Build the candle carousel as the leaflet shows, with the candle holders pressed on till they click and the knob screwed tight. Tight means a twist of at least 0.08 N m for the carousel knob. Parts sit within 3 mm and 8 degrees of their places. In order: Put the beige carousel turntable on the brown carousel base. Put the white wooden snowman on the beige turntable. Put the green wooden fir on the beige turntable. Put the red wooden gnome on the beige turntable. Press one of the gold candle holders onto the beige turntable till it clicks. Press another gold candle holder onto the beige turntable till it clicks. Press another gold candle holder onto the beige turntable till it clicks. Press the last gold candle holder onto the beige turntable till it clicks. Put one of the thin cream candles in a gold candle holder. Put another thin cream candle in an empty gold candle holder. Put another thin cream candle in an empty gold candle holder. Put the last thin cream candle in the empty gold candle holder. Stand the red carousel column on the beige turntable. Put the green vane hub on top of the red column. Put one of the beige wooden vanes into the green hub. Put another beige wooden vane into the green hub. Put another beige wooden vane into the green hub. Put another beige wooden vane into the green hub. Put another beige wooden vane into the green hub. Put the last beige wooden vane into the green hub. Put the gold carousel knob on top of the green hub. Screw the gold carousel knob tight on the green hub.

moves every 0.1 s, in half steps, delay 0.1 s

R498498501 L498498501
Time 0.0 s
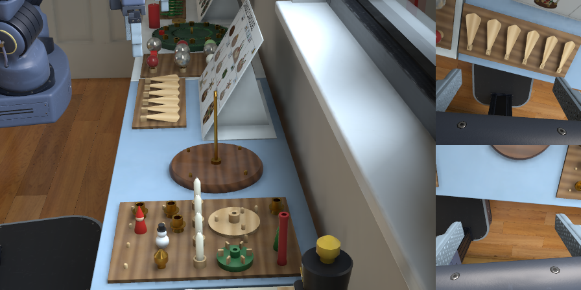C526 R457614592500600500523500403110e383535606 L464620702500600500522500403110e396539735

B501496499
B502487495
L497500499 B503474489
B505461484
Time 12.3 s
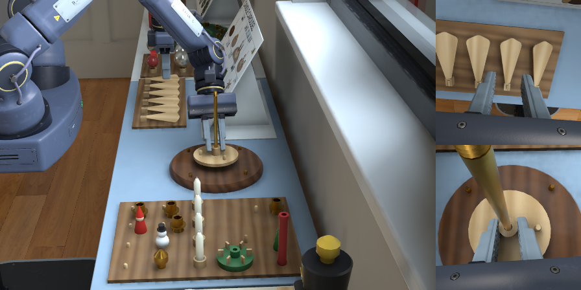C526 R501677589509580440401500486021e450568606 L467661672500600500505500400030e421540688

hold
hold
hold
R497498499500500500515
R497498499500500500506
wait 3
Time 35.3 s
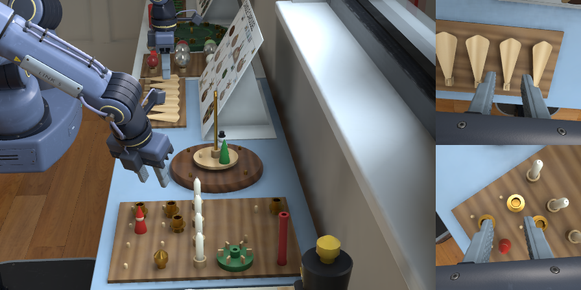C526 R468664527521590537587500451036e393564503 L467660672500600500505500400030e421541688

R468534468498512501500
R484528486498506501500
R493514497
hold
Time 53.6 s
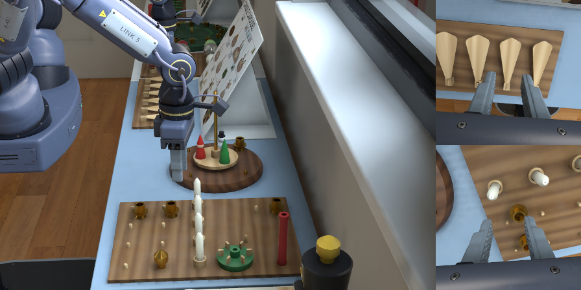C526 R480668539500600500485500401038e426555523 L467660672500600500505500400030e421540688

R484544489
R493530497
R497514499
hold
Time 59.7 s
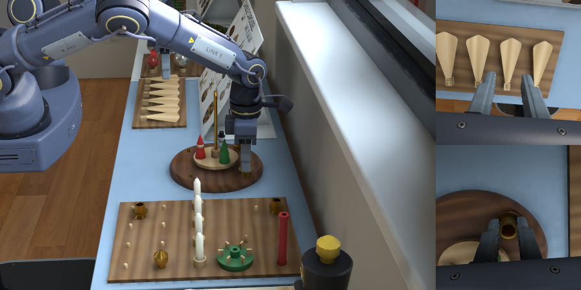C526 R517680575501600500494500400020e460578542 L467661672500600500505500400030e421541688

hold
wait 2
R497494499500500500518
hold
hold
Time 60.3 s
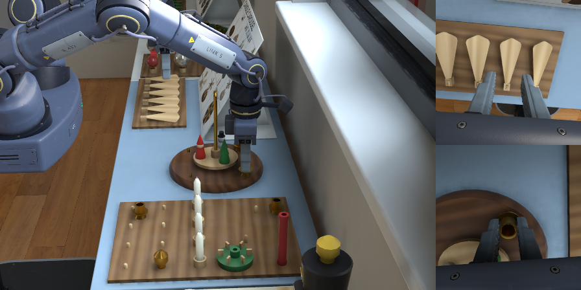C526 R517680575500600500494500400020e460578542 L467660672500600500505500400030e421540688

hold
hold
hold
R497496499
R495480496
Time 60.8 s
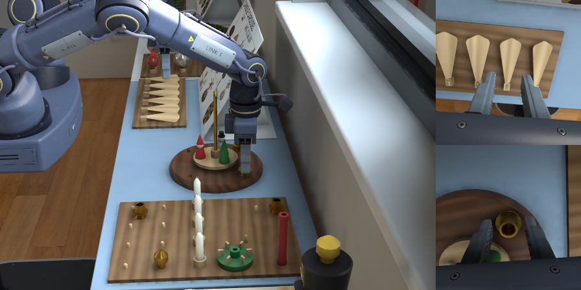C526 R517679575500600500494500400038e460577542 L467661672500600500505500400030e421540688

R489462490
R467446471500502500500
R447434451500504500500
R427438430500506500500e427440449
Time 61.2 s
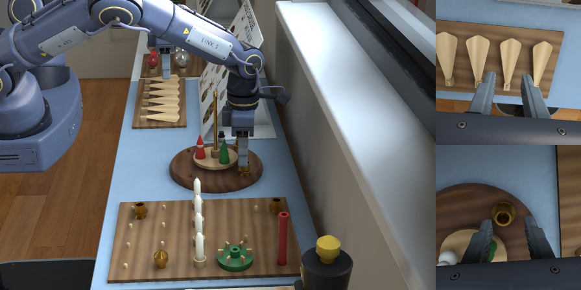C526 R513671571501600500493500400038e452569538 L468661672500600500505500400030e421540688

R415452422501508502500
R404468416501508502500
R399480420501508502500
R395496427498506501500
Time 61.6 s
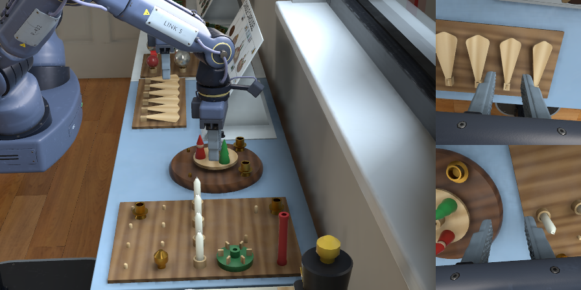C526 R495662555501600500488500401038e434556528 L467660672500600500505500400030e421540688

R391512432498504501500
R393526443
R400538450501502502500
R416546461e470498483
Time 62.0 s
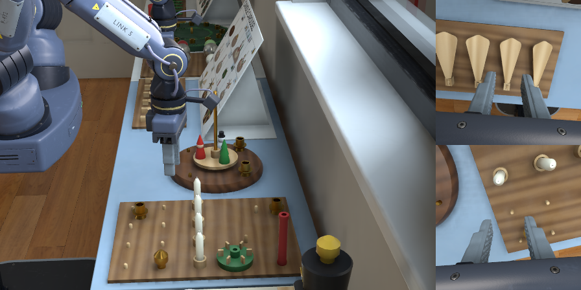C526 R473665541500600500486500401038e420550526 L467660672500600500505500400030e421541688

R438546473500502500500e491508482
R465538486
R482528495
R493514500
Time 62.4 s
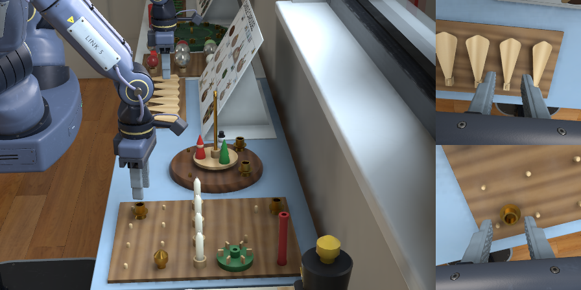C526 R463674536500600500485500401038e419552523 L467660672500600500505500400030e422540688

R497504502
hold
hold
R497516499
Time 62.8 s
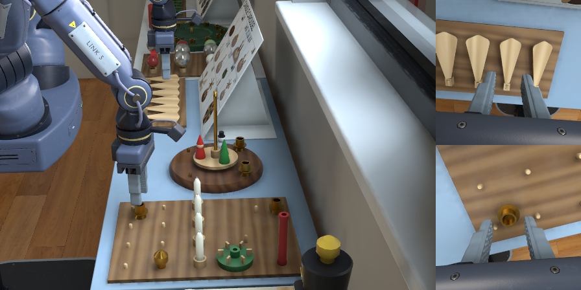C526 R462675536500600500485500401038e420552523 L467660672500600500505500400030e421540688

R497530499
R498534501
R499526503
R498514501
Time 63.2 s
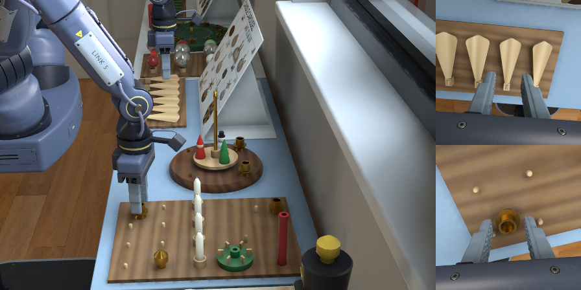C526 R462682536500600500485500401038e425556521 L467660672500600500505500400030e421540688

hold
hold
R498498501500500500474
hold
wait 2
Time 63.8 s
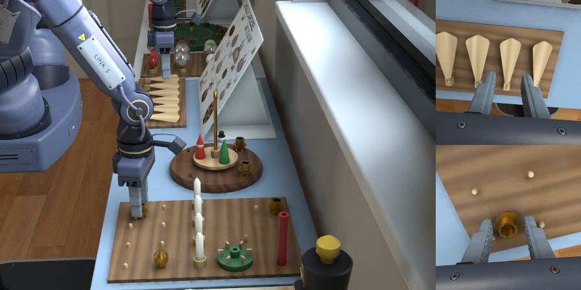C526 R462682536500600500485500401037e425556521 L467660672500600500505500400030e421540688

hold
hold
R498496501
R498484501
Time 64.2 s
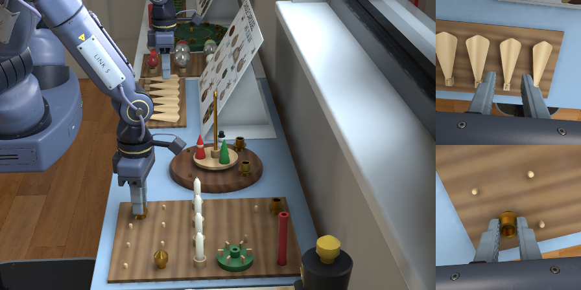C526 R462682536500600500485500401020e425556521 L467660672500600500505500400030e421540688

R498470501
R498468501
R498474501
R498486501
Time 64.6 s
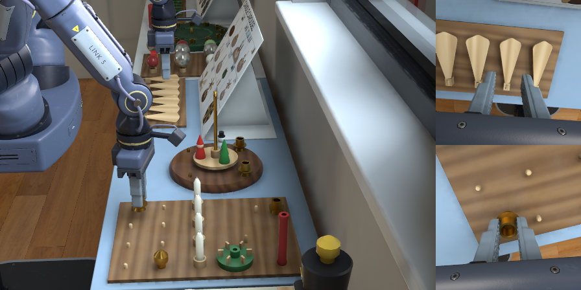C526 R462677536500600500485500401020e421553523 L467660672500600500505500400030e421540688

R498494501
hold
hold
R504494517
R511490536
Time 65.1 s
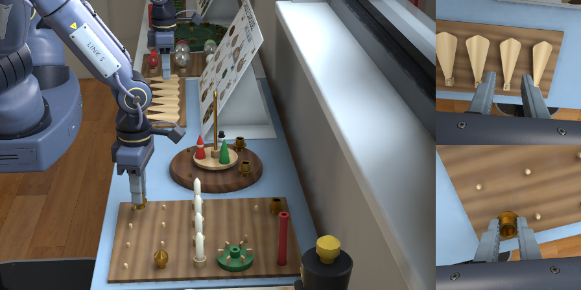C526 R462676537500600500485500401020e421552523 L467660672500600500505500400030e421540688

R519486564
R526484585
R533480604e543504530
R536478612e548508534
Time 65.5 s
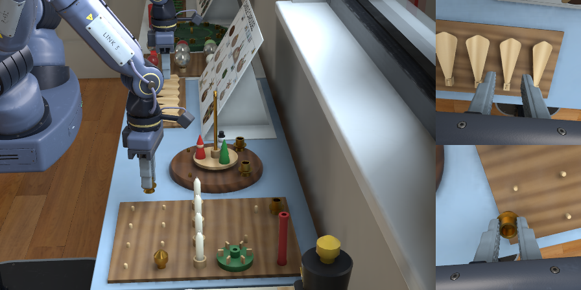C526 R468673554500600500485500401020e427552528 L467660672500600500505500400030e421540688

R535480615e553510542
R535484615e556512547
R535488615e559518552
R535492615e561522556
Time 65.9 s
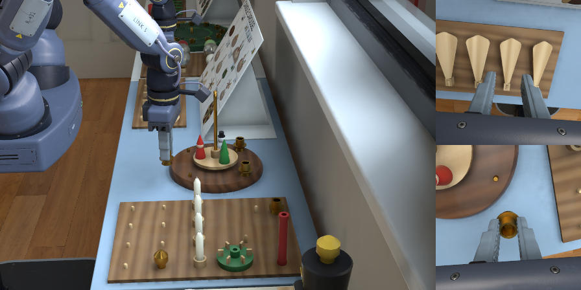C526 R476670577500600500485500401020e439554538 L467661672500600500505500400030e421540688

R534500613e562526560
R532506606e559530562
R526516585
R519522564
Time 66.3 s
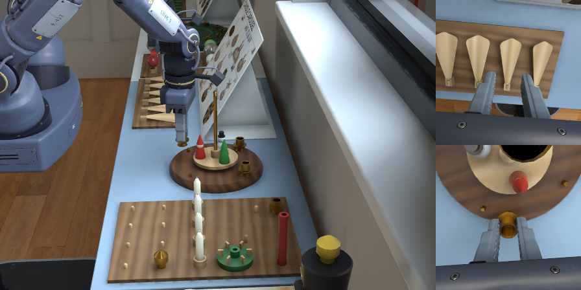C526 R483671599500600500485500401020e450560550 L467661672500600500505500400030e421540688

R509526537
R504522517
R499512503
hold
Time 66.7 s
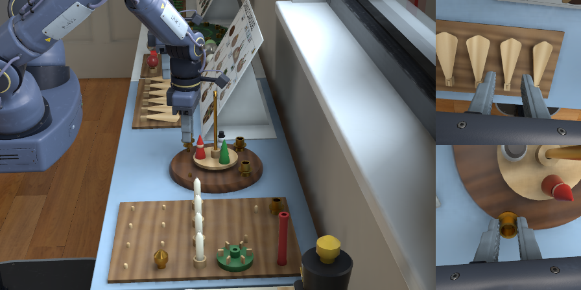C526 R484676604500600500485500401020e455563555 L467661672500600500505500400030e421540688

hold
hold
R499502498
R499506498
R499512498
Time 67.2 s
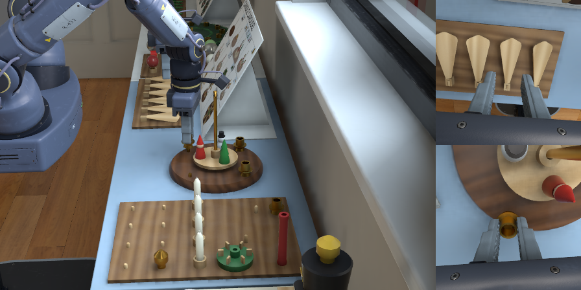C526 R484676604500600500485500401020e455564555 L467661672500600500505500400030e421540688

R500518500500502500500
R500522500
R500522500
R500520500
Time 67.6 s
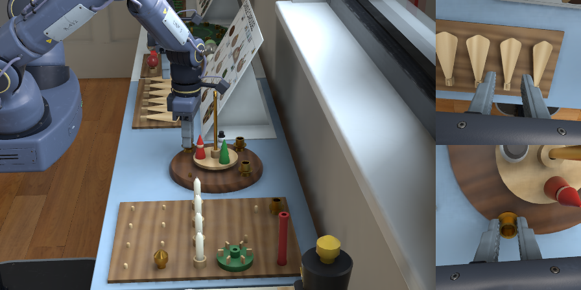C526 R484680604500600500484500401020e456565556 L467660672500600500505500400030e421540688

hold
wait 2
R499502498
R499494498
hold
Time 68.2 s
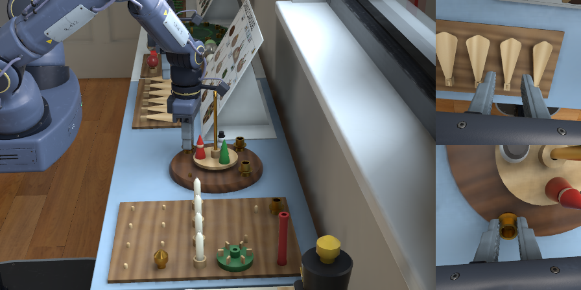C526 R484680604500600500484500401020e456565556 L467661672500600500505500400030e421541688

hold
hold
hold
R500494500500500500518
hold
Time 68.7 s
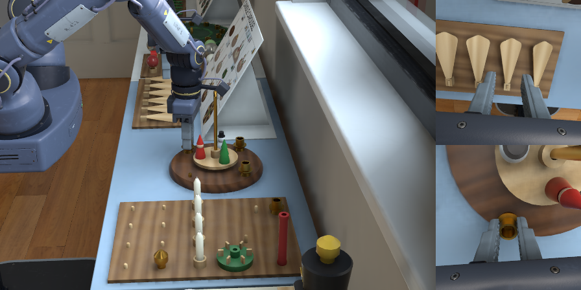C526 R484680604500600500484500401020e456565556 L467660672500600500505500400030e421540688

hold
hold
hold
hold
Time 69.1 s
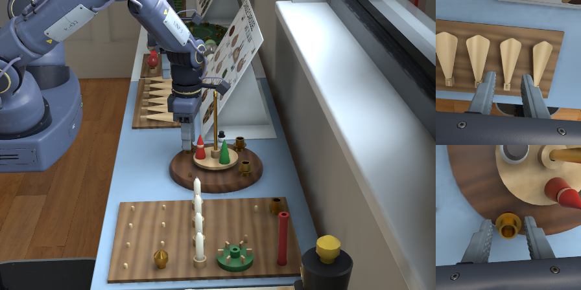C526 R484679604500600500484500401038e456565556 L467661672500600500505500400030e421540688

R497496499
R494482494499498498500
R491468486
R481456460498496494500
R472454430499492491500e442454447
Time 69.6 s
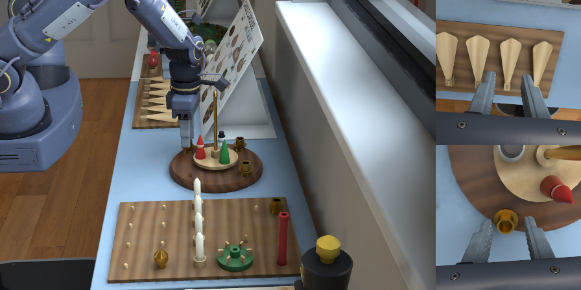C526 R483675602501600500485500401038e452560553 L467661672500600500505500400030e421540688

R470462405499490487500e430454435
R480474394499488487500
R511484394499488487500
R543488397498490489500
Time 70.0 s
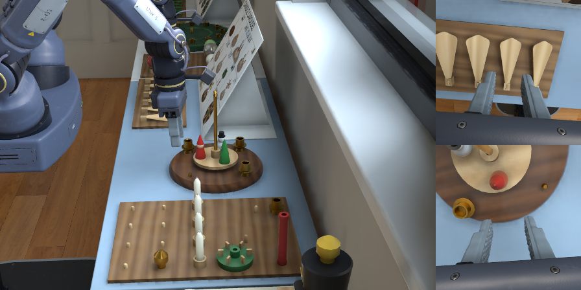C526 R479668582510599499493500400038e437552540 L467660672500600500505500400030e421540688

R571490403499492491500
R587492409499492491500
R595492418499494491500
R598494426500494493500e521542465
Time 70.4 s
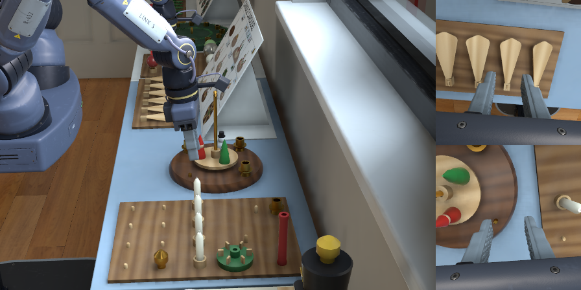C526 R495666562517599500499500400038e436556531 L467661672500600500505500400030e421540688

R601498431500494493500e529550467
R602504433498494494500e537558472
R601512438498496494500
R592520447500496493500
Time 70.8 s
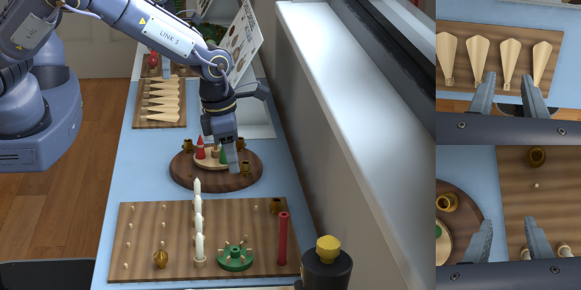C526 R516667548521598501503500400038e443567525 L467660672500600500505500400030e421540688

R577526458
R561530473500498496500
R539528490
R519522497
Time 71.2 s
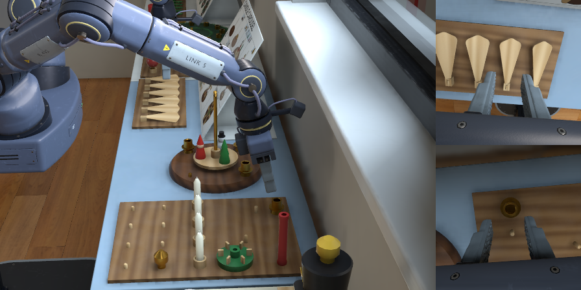C526 R531673539523597502505501400038e450579524 L467660672500600500505500400030e421540688

R507510500
hold
hold
hold
